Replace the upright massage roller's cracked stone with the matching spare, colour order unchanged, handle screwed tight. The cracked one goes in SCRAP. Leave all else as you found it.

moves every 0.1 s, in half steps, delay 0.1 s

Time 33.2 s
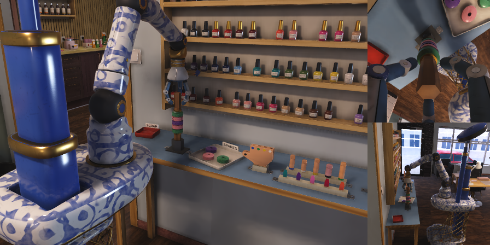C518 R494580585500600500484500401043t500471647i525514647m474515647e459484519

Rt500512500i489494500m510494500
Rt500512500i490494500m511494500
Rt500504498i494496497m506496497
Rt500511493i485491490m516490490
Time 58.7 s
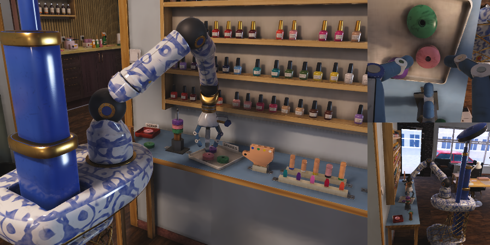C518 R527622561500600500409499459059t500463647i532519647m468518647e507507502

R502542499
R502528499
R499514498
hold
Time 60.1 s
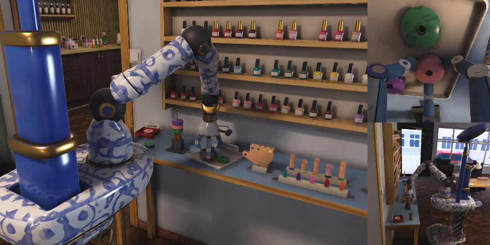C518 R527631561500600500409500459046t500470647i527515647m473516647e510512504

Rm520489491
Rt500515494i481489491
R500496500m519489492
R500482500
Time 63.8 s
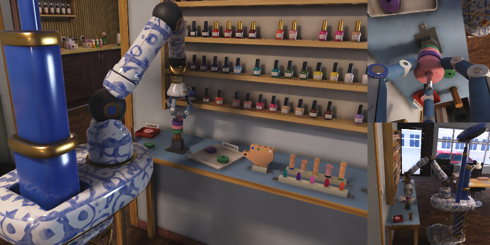C518 R494596585500600500401500483043t500471646i526515646m474515646e488495514

hold
R500500500t500507498i490494497m510494497
R500498500t500499500i499500500m501500500
Ri501500500m499500500
R500496500t500499500i501501500m499501500
R500484500t500499500i501501500m498501500
R495470504t500498500i502501500m498501500
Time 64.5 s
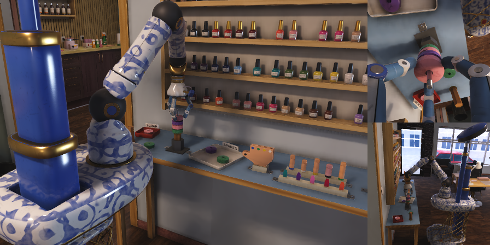C518 R494596585500600500401500483048t500469646i528516646m472516646e488494514

R477464523t500492500i507504500m494504500
R456470544t500492500m494504500
R435498551m495503500
R421526544t500497500
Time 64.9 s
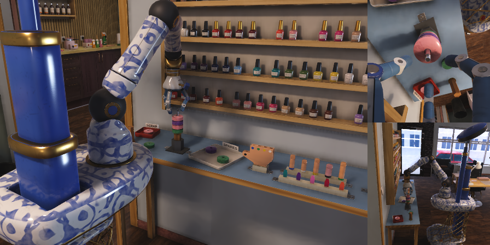C518 R487590591500600500401500483062t500461646i534519646m467519646e485493516

R418546528
R420558512500500500500
R428566499
R435574492
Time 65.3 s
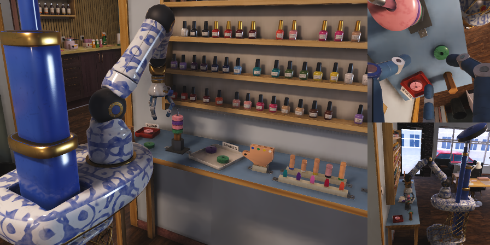C518 R470600596500600500401500483065t500460646i535520646m465520646e482497525

R450582487
R466584487
R483566492
R494544496
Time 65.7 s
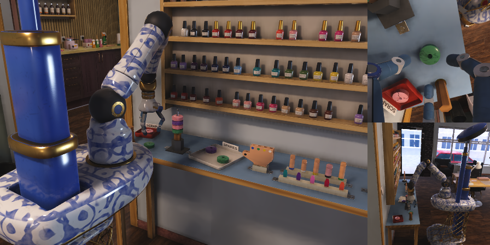C518 R461618594500600500401500483065t500460646i535520646m465520646e479501534

R499522498
hold
hold
hold
hold
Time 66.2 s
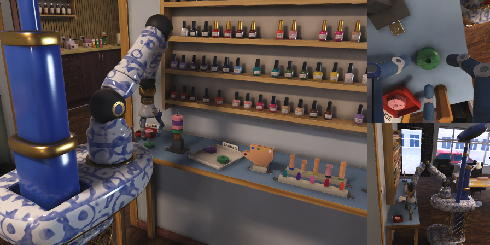C518 R460622594500600500401500483065t500460646i535520646m465520646e480504537

R502510499
R502522499
R500536500
R500542500
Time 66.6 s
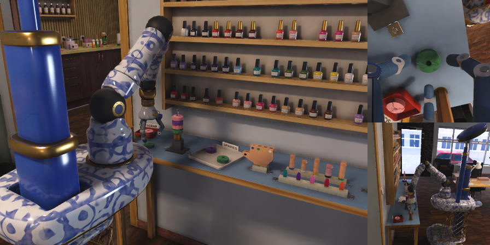C518 R460625594500600500401500483065t500460646i535520646m465520646e480505538

R500538500
R500526500
R500512500
hold
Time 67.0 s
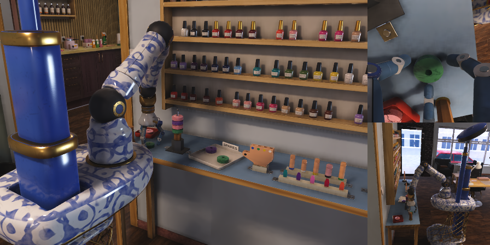C518 R460632594500600500401500483065t500460646i535520646m465520646e480510542

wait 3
Rt500505500i495497500m505497500
Rt500510500i490495500m509494500
Rt500511500i490494500m510494500
Rt500511500i490494500m510494500
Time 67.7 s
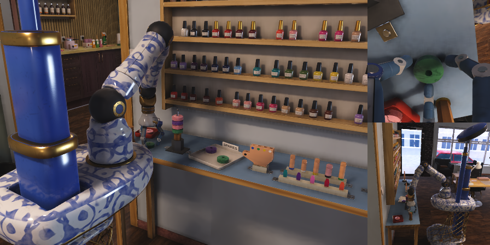C518 R460632594500600500401500483055t500464646i531518647m469518646e480510542

Rt500501500i497498499m503499499
Rt500506498i490495496m510494496
Rt500512494i483490491m517490491
Rt500515494i481489491m520489491
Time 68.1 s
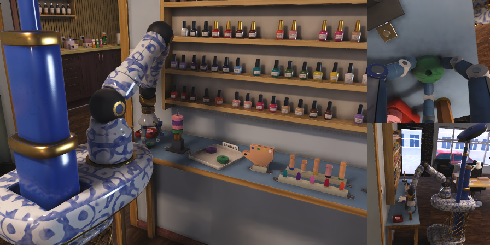C518 R460632594500600500401500483044t500470646i526515646m474515646e480510542

R500492500
R500476500i482490492m519490492e505490487
R504450498e504476474
R508424499e503462462
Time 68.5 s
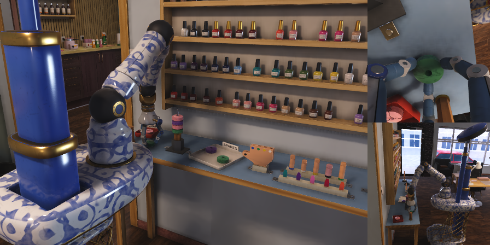C518 R460629594500600500401500483043t500470646i525514646m474514646e480509541

R512408497e500454452
R520402496e500456445
R530404493
R539406489
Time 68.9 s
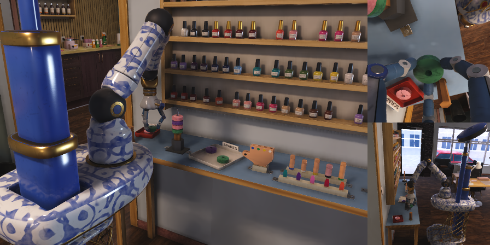C518 R464609593500600500401500483043t500470646i525514646m474514646e480499531

R549410487
R554416484
R561422484
R569426482
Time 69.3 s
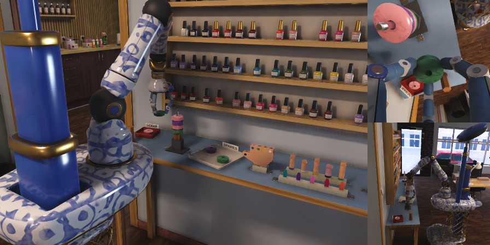C518 R476589589500600500401500483043t500470646i525514646m474514646e480490516

R575440482
R580456478
R568482481
R539510489
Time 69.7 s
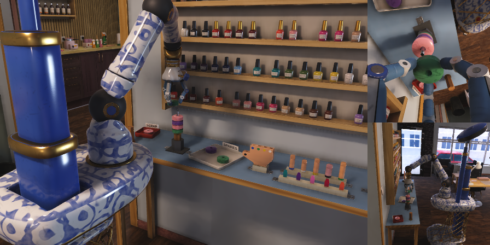C518 R492579585500600500401500483043t500470646i525514646m474514646e482489509

R514522498
hold
hold
hold
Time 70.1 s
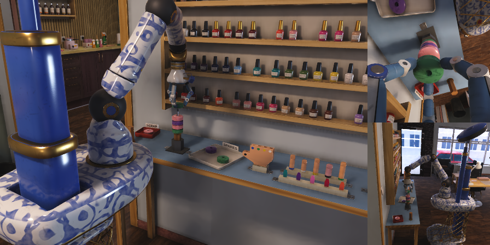C518 R494582585500600500401500483043t500470646i525514646m474514646e483490510

R499504498
R498508501
R498514501
R500520500
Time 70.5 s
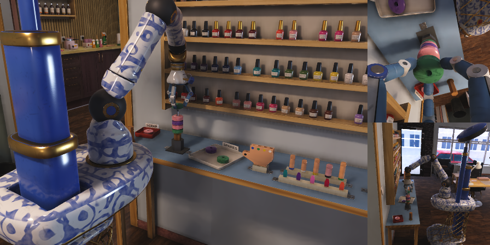C518 R494583585500600500401500483043t500470646i525514646m474514646e483490510

R499530498
R500534500
R500530500
R500520500
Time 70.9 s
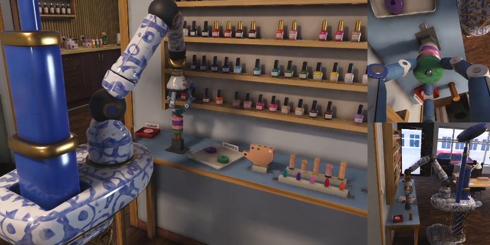C518 R494591585500600500401500483043t500470646i525514646m474514646e486492512

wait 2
Rt500511496i487492494m514492494
R500498500t500504499i495497499m505497499
Rt500499500i501500500m499500500
R500494500t500499500i501501500m499501500
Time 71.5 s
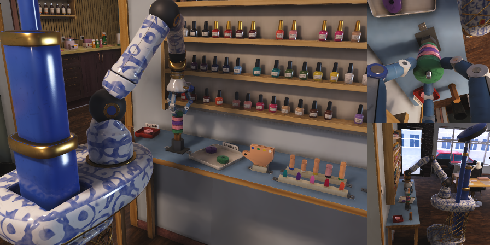C518 R494591585500600500401500483044t500470646i526515646m474515646e486493512

R500480500500498500500t500498500i501501500m499501500
R495466502500492500500t500498500i501501500m499501500
R468462512500480500500t500494500i505503500m495503500
R441470524500468500500t500493500i508504500m493504500
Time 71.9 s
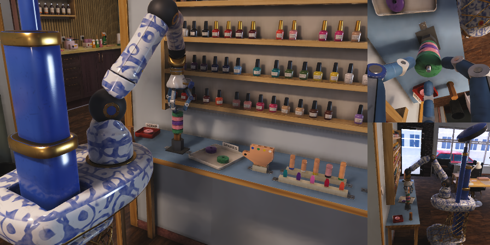C518 R491586586500600500403500476051t500466646i528516646m471516646e484491511

R426486531500464500500i507504500e494504520
R422502532500462500500t500497500
R421512533498462501500m498501500
R418516532498462501500m499501500
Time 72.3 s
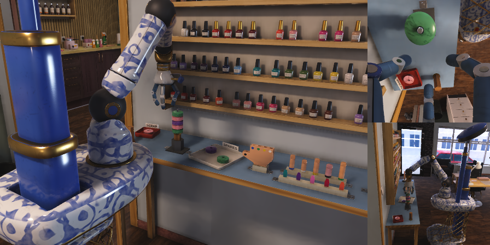C518 R477585592501600500411501454064t500460646i535520646m466519646e483492515

R422522532501462502500
R422526532501462502500
R424528532501462502500
R423530530502462499500
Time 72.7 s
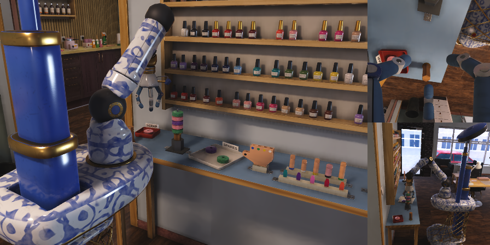C518 R458590599500600499430500428065t500460646i535520646m465520646e481497528

R425534529502464499500
R427540528501464502500
R435548527501462502500
R444554523501464502500
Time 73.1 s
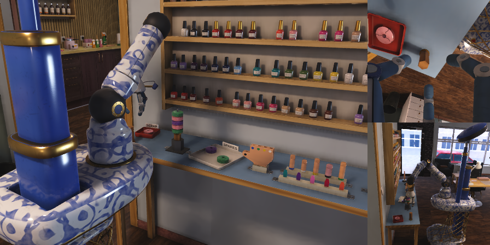C518 R444598605500600500450500414065t500460646i535520646m465520646e478502536

R463550514500472500500
R484540507502482499500
R496522502
hold
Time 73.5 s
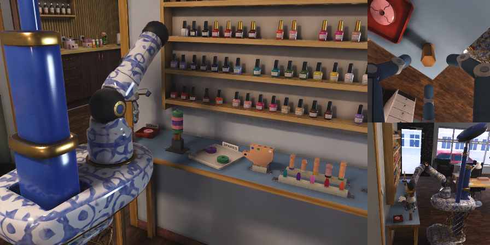C518 R437607607501600500466500406065t500460646i535520646m465520646e476510544

R500500500
hold
R500502500
R500518500500502500500
R500540500500504500500
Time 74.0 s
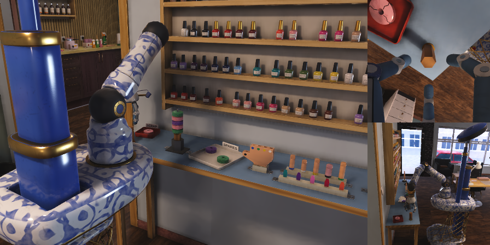C518 R437608607501600500466501406065t500460646i535520646m465520646e476510545

R501562502
R500576500501502502500
R500566500
R501544497500500500500
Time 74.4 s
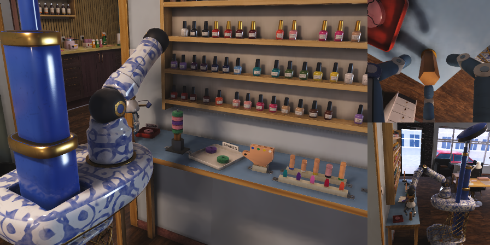C518 R437622608500600500464500407065t500460646i535520646m465520646e476516549

R501520497
R500506500
hold
hold
Rt500502500i498499500m502499500
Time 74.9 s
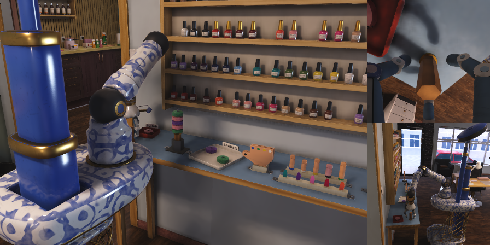C518 R437626608500600500464500407065t500460646i535520646m465520646e476519551

R502498499t500507500i493496500m507496500
Rt500511500i490494500m510494500
Rt500511500i490494500m510494500
Rt500511500i490494500m510494500
Rt500511500i490494500m510494500
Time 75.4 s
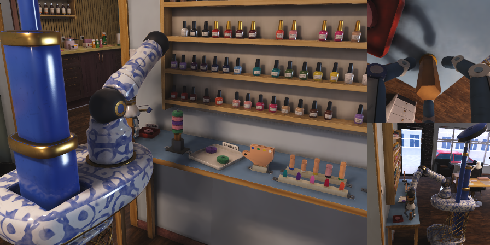C518 R438626608500600500464500407045t500470646i526515646m474515646e476518551

Rt500511500i490494500m510494500
Rt500502499i496498498m504498498
Rt500510495i486492492m515492492
R500498500t500518490i477487485m524486484
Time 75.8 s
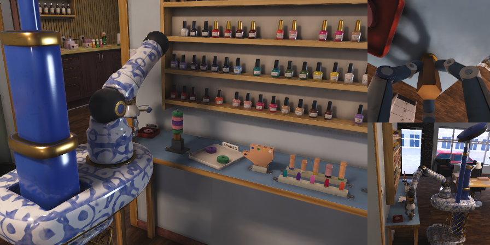C518 R438626608500600500464500407025t500480647i517510647m482511647e476518551

R502484499t500520489i476487484m525485483
R507466497e511484484
R526446489e523470468
R548430481t500520489i476486483m526484482
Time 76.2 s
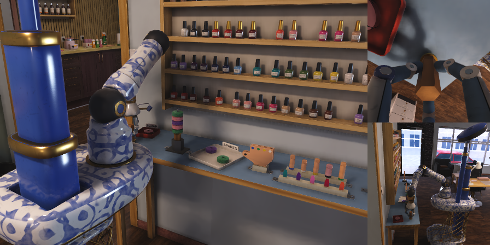C518 R438623607500600500464500407022t500481645i516509645m483510645e477517549

R561424475t500522487i472485480m529482479
R567426472t500525485i470483477m532481475
R568428472t500526484i468482475m533480473
R570428471
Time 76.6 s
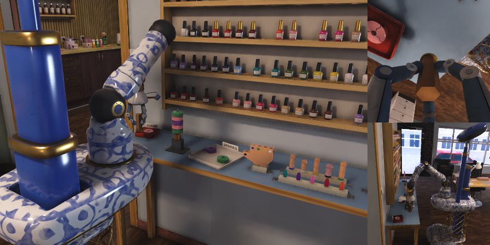C518 R450608603500600501464501407021t500482645i516509645m483510645e483507538

R572428470498498501500
R572430470
R572434470
R574434469
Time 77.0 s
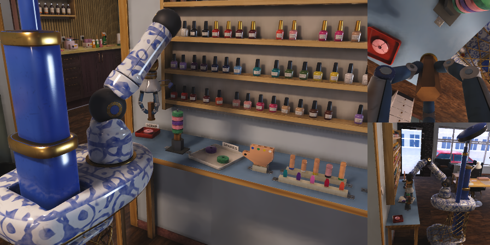C518 R465592596500600501465500406021t500482645i516509645m483510645e487499524

R574436469
R577440470e514488448
R578446469
R576460468
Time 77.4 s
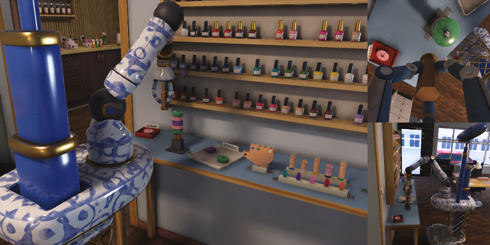C518 R481579590500600500465500406021t500482645i516509645m483510645e490494511

R554486478500498500500
R530510489
R511514495
hold
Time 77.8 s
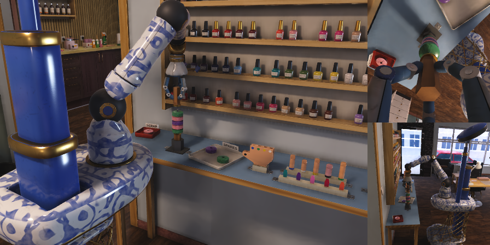C518 R493575585500600501466501406021t500482645i516509645m483510645e492494505

R500500500
hold
R500502500
R500506500
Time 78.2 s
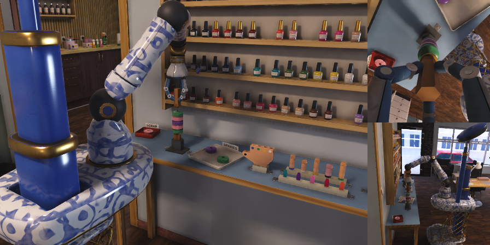C518 R494576585500600500466500406021t500482645i516509645m483510645e492494505

R498510501
R498514501
R500514500
R500514500i469482476m532479473
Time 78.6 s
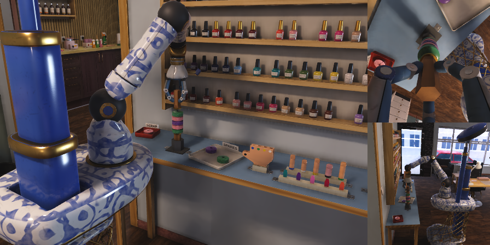C518 R494578585500600500466500406021t500482645i516509645m483510645e493495506

R500514500
hold
hold
hold
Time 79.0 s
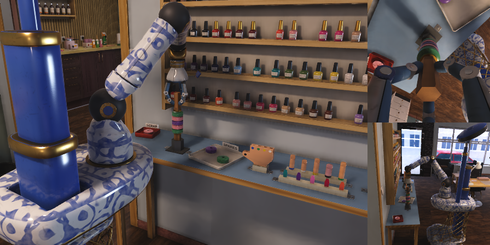C518 R494580585500600500466501406021t500482645i516509645m483510645e494496506

R500504500500546500500
R500504500500592500500
R500504500497612499500
R500504500497614499500
